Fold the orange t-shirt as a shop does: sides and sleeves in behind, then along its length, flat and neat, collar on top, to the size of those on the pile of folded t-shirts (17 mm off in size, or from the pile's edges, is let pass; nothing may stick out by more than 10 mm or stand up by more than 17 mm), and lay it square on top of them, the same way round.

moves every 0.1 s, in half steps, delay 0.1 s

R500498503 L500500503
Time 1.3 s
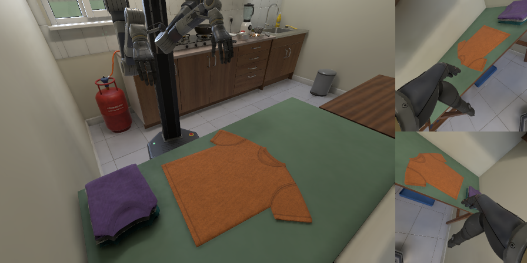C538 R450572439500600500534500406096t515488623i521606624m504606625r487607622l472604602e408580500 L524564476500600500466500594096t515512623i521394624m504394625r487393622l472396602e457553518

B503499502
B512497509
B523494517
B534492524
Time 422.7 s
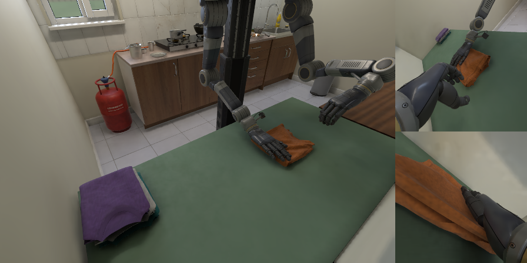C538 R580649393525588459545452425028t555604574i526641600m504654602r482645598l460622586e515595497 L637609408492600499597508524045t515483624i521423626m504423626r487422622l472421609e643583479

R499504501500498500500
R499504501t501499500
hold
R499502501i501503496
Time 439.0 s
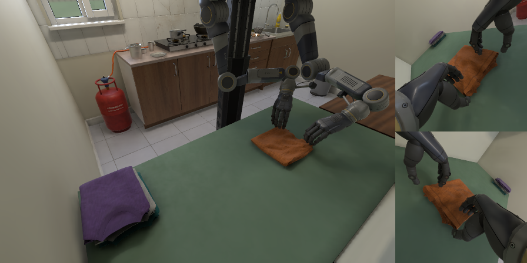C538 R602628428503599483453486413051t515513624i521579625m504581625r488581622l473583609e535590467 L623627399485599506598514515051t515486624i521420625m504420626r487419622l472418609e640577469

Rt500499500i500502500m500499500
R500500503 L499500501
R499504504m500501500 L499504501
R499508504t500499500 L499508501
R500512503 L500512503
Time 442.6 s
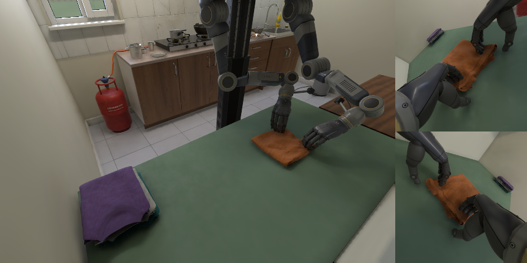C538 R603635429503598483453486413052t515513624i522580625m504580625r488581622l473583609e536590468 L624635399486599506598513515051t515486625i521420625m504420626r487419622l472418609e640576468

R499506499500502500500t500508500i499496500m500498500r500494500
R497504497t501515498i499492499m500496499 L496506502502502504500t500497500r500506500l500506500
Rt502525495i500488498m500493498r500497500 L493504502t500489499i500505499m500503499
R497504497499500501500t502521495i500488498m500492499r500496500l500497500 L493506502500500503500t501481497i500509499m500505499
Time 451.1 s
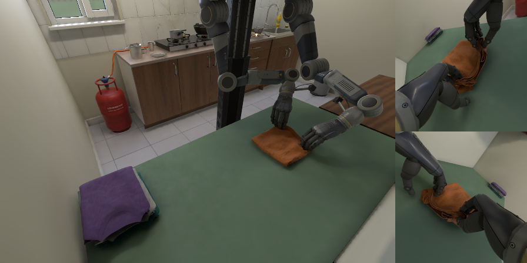C538 R600628424498597475453478415001t517544621i521560625m504561624r488557621l473558609e536590467 L622634399487599508598511515053t514486624i521420625m504415625r487420621l472418610e639577468

L499502501m500504500
L499498501499500501500
Lm500503500
hold
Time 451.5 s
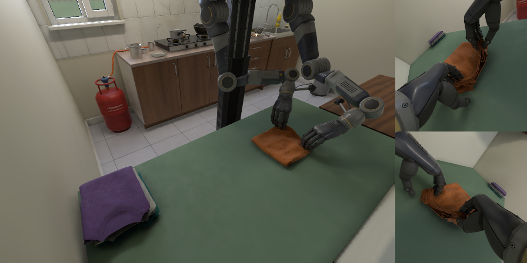C538 R600628424498597475453477415001t517544621i521560625m504561624r488557621l473558609e536590467 L622634399482598507598517514052t515486624i521420625m504418625r487420621l472418610e640576468

Lm500502500
Lt501501500
hold
L499500501
L497504503
L497506503
hold
L497508503
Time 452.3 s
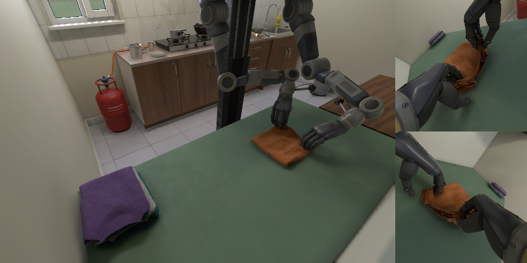C538 R600628425498597475453477415001t517544621i521560625m504561624r488557621l473558609e536590467 L622635399482598506598517514051t515487624i521420625m504420625r487420621l472418610e640576468

hold
L497506503t499500500
hold
hold
hold
Lm500500499
Lt498501501
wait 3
L497506503500500503500t499499500i500501500m500500501r500504500l500504500
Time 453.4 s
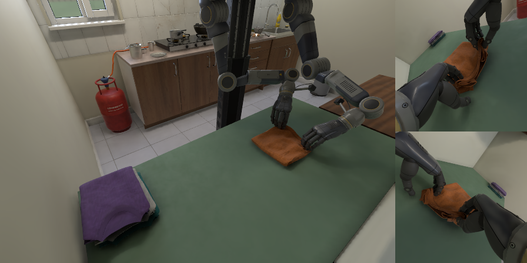C538 R600628425498597475453477415001t517544621i521560625m504561624r488557621l473558609e536590467 L622634399483598506598516514051t516486625i521420625m504420624r487420621l472418610e640576468

L496506504t500493499i500503500m500501501r500505500l500505500
L495506503500500506500t500486498i500507500m500503500
Lt501475495i499512499m500507499r500503500l500503500
L492504503500500506500t501476495i499512498m500508499r500504500l500503500
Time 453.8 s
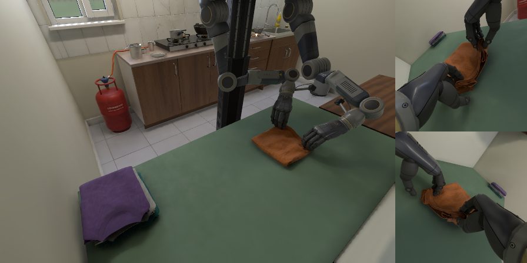C538 R600628424498597475453477415001t517544621i521560625m504561624r488557621l473558609e536590467 L622635399481598506597518515040t516479624i521425625m504421625r487424621l472422610e640576467

L493500502499500504500t499507501i500498500m500503500r501500500l501500500
L495500503499500504500t499512504i501497501m500499501r500502500l500502500
L495504503499500504500t499513503i501495501m500502501r500501500l500501500
L495506503499500504500t500505501m500501500r500504500l500504500
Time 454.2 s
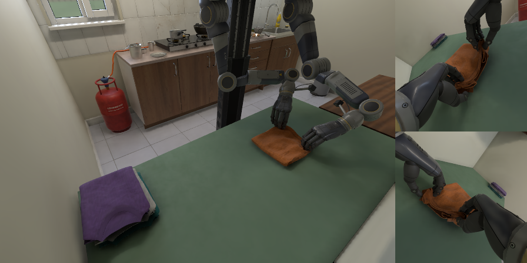C538 R600628424498597475453477415001t517544621i521560625m504561624r488557621l473558609e535590467 L621635399477597506597522514031t515473623i521428625m504426625r487427621l472425610e640575467

L493508502499500504500t500497500i500503500m500502500r500505500l500505500
L493508502500500506500t500489498i499508499m500502499
L492508503500500506500t501479494i499512498m500505499
L492506503499500507500t501479493i500511497m500506498r500502500l500502500
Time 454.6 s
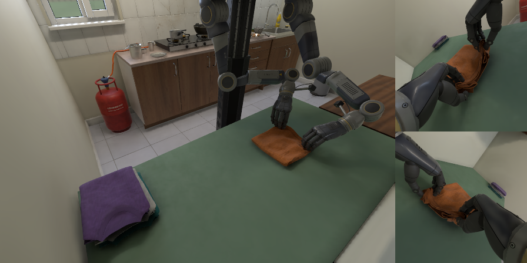C538 R600628425498597475453477415001t517544621i521560625m504561624r488557621l473558609e536590467 L620635398474596505596525514022t516468623i521433625m504428624r487432621l472430610e640575466

L495502503499500507500t502480492i500512496m500508498r500503500l500503500
L495502503499500507500i500510497r500503500l500504500
L495502503499500507500t501489496m500506500r500503500
L495504503l500503500
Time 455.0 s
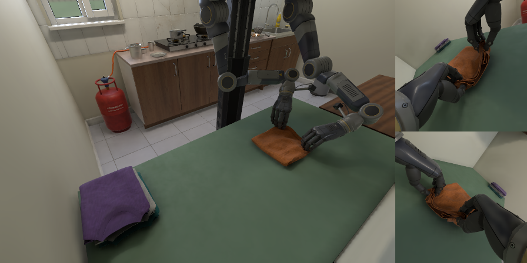C538 R600628424498597475453477415001t517544621i521560625m504561624r488557621l473558609e536590467 L619636398469595504594531514002t517454618i521438623m504435623r487435621l472433610e640574465

Lt500492497i499509498r500503500l500503500
L497504503500500500500t500496499i499508498r500503500l500503500
L497506503t499500501i500505499m500502500
Lt499504502i500503500m500501501r500502500l501502500
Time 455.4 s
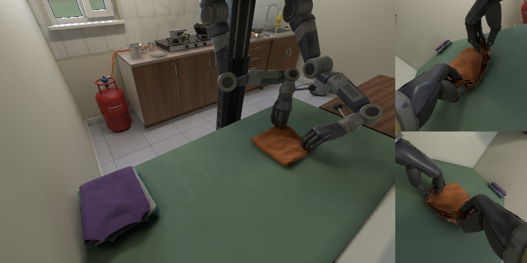C538 R600628425498597475453477415001t517544621i521560625m504561624r488557621l473558609e536590467 L619636398467594504594532514002t517454620i521439624m504436623r487438621l472437610e640573465

Lt499506502i500502500m500500501
Lt498507502i500501500r500502500
Lt498507503m500499501
Lt498507503i500499500
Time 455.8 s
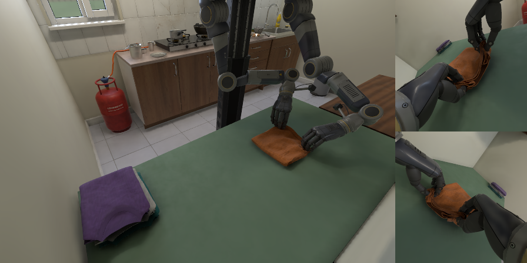C538 R600628425498597475453477415001t517544621i521560625m504561624r488557621l473558609e536590467 L618636398467594504594533514004t517458621i521440624m504437624r487440622l473438610e640573465

hold
Lt498508502l500501500
Lt499505502
L496508504t499501501i500503500m500500501
L496506504t500494498i500506499m500502500
L496506504501502499500t501484493i499512496m500505499r500501500
L495506503t502478489i499515494m500507498r500502500l500501500
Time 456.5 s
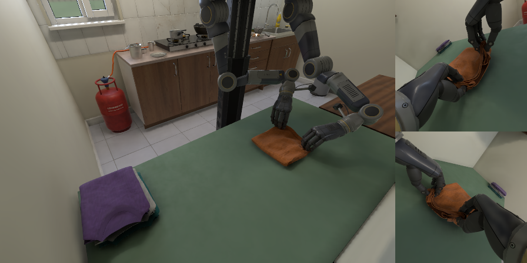C538 R600628425498597475453477415001t517544621i521560625m504561624r488557621l473558609e536590467 L618636398467594504594532514002t517457621i521440625m504437624r487441622l473439610e640573465

Lm500507498
Lt502479489i499515494m501507498
L496506504t502479489i499516494r500501500l500501500
hold
Lt503478489r500501500l500501500
L496506504i500517494m500506498
Lm500507498l500501500
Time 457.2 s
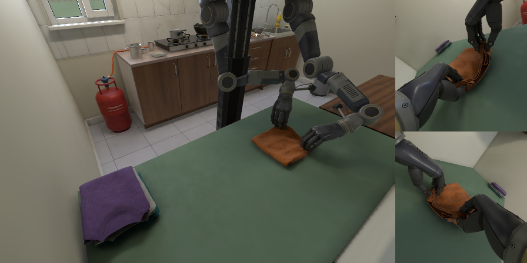C538 R600628425498597475453477415001t517544621i521560625m504561624r488557621l473558609e536590467 L618636398467594504594532513000t516455621i520440625m505440623r487443621l473441610e640573465

Lr500501500
Lt502477488i500518493m500507498l500501500
Lr500501500
Li499518493m500507498l500501500
Lr500501500
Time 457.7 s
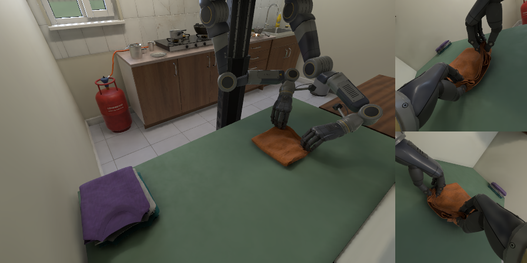C538 R600628425498597475453477415001t517544621i521560625m504561624r488557621l473558609e536590467 L618636398467594504594532513000t517455621i522440625m504441624r487444622l472443610e640573465

L499504504
L499502504r500501500
L497500503
L497494503503498497500
L497488503r500501500
L499482504501500496500m500507497l500501500
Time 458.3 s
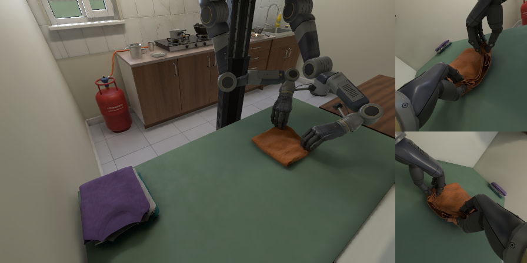C538 R600628424498597475453478415001t517544621i521560625m504561624r488557621l473558609e536590467 L618635398468595505594531514000t517455621i522440625m504441624r487445622l472443610e639574465

L499478501
L497478503500500497500
L499480501501500496500t502476487
L499482501
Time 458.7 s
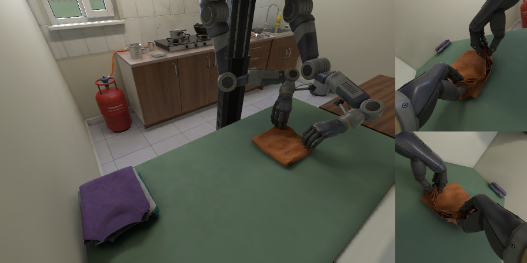C538 R600628424498597475453478415001t517544621i521560625m504561624r488556621l473558609e536590467 L617631398470595505595529514000t517455621i522440625m504442624r487445622l472444610e639576467

L497484500
L499488501i498519492
L499492501500500497500
hold
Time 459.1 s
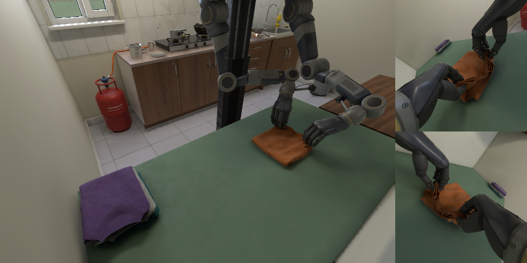C538 R600628424498597475453478415001t517544621i521560625m504561624r488557621l473558609e536590467 L618628398471596506595528514000t517455621i522440625m503442624r487445622l472444610e639576468

L497498503500500500500
hold
L499500501
hold
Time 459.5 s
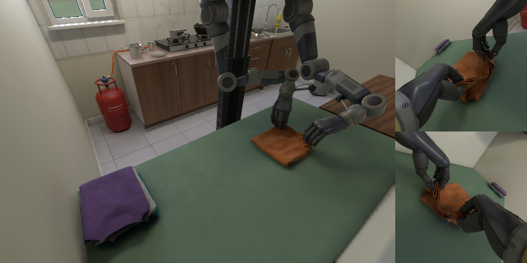C538 R600628424498597475453478415001t517544621i521560625m504561624r488557621l473558609e536590467 L618627398472596506595527514000t517455621i522440625m503442624r487445622l472444610e639576468

hold
hold
L497500503500498497500
L497502503500498494500
L497506503499498492500
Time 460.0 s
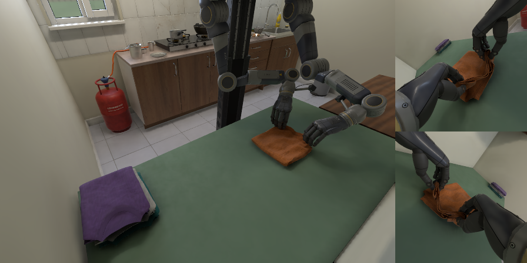C538 R600628424498597475453478415001t517544621i521560625m504561624r488556621l473558609e536590467 L618628398473596505595526515000t517455621i522440625m503442624r487445622l472444610e639576468

L496508502499498492500
L496512502499498489500
L496514502499498486500
L495514503499498486500
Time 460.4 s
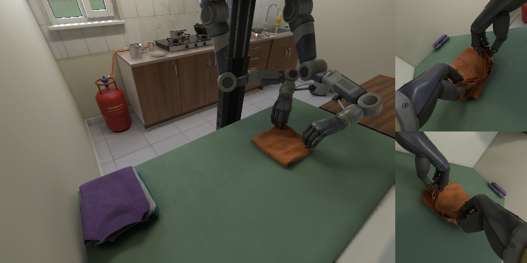C538 R600628424498597475453478415001t517544621i521560625m504561624r488557621l473558609e536590467 L618630398479598505597520516000t517455621i522440625m503442624r487445622l472444610e638578470

L495510503499498489500
L497506503499498492500
L497504503501498493500t502477488i498519493
L496502502501498490500t501484492i499515495m501505498r500499500l500499500
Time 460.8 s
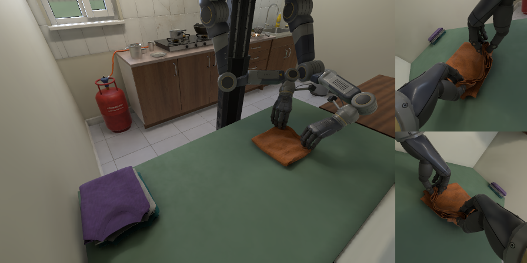C538 R600628424498597475453478415001t517544621i521560625m504561624r488557621l473558609e536590467 L617633398488599504598511518000t517455621i522440625m503442624r487445622l472444610e636580471

L497500500501500487500t499500499i500506498m501500500r500495500l500495500
L499498501502500489500t498511503i500499500m500497501r500493500l500494500
L501496501502500489500t498514503i499497500m500496501r500493500l500493500
L503498503501500490500t498515502i499494500m500495501r500495500l500494500
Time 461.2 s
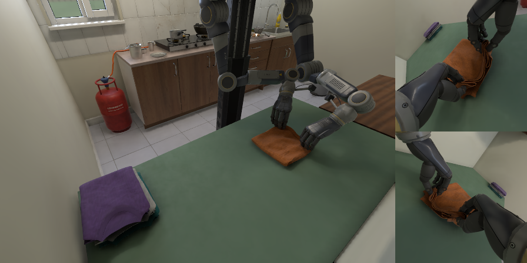C538 R600628424498597475453478415001t517544621i521560625m504561624r488557621l473558609e536590467 L617633398496600505598503518002t516459622i521441625m504441625r487441622l472440610e636580472

L503498503502500491500t500507500i500496500
L503498503502500491500t500505500i500496500m500496500r500496500l500495500
L503496503501500493500i500496500m500496500r500496500
L503498503t500504500i500495500m500494500r500495500l500495500
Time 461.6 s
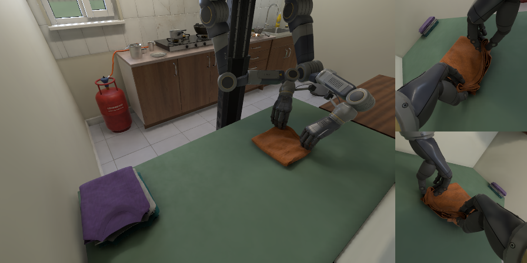C538 R600628424498597475453477415001t517544621i521560625m504561624r488556621l473558609e536590467 L619633398503600507598496518021t515472624i521436625m504436625r487436622l472433610e636580472

L504498504m500496500r500496500
L504498504t500505500i500496500m500495500r500495500l500495500
L504498504i500496500r500496500
L504498501t500505500i500495500m500495500r500495500l500495500
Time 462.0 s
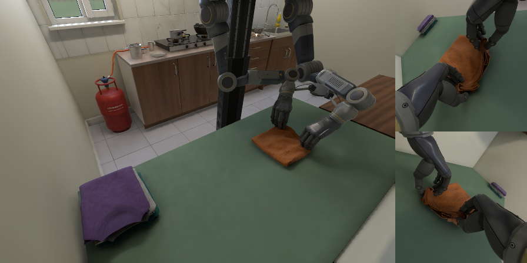C538 R600628424498597475453478415001t517544621i521560625m504561624r488556621l473558609e536590467 L620633399504600507598495518031t515476624i521430625m504430625r487430622l472428610e636580472

L504498501
L506498502t500505500i500495500m500495500r500495500l500495500
L504498504m500497500
Li500498500
